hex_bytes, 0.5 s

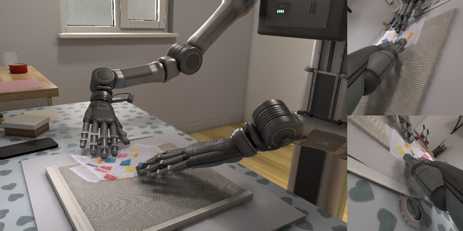R -191 386 810, -8 96 -28, 29 -25 -92, 35, tips 66 124 88, 32 171 115, 5 182 121, -21 172 116, -47 144 104. L 51 379 613, -24 97 0, 95 23 -19, 35, tips 66 -124 89, 32 -171 114, 5 -183 120, -21 -173 116, -48 -147 101. Camera 1106, 1 30 95, 100 -3 0

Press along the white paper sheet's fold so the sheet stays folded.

8008028008008007FFB7F8008008008008008008008008008008008008008008009DC91B7708008007FFB358008008008008008007FD7FE808800800800800800800
